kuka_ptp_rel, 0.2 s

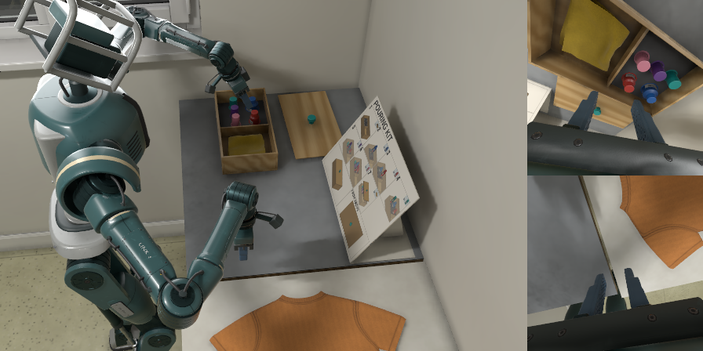R joints 58 62 -65 125 -104 94 66, 362 -247 168, 0 1 -100, -13 -99 -1, 30. L joints 66 70 -76 111 62 -73 56, 479 350 167, 35 7 -93, -22 98 0, 52. Torso joints 461. Base. Camera 207 -1177 1421, 15 68 -72, 98 -20 1

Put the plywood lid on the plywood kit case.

L: PTP_REL {A1 -0.19, A2 0.75, A3 0.08, A4 0.31, A5 0.14, A6 0.10, A7 0.06}
SET_base({forward 0.0, left 0.0, turn_left -0.33})
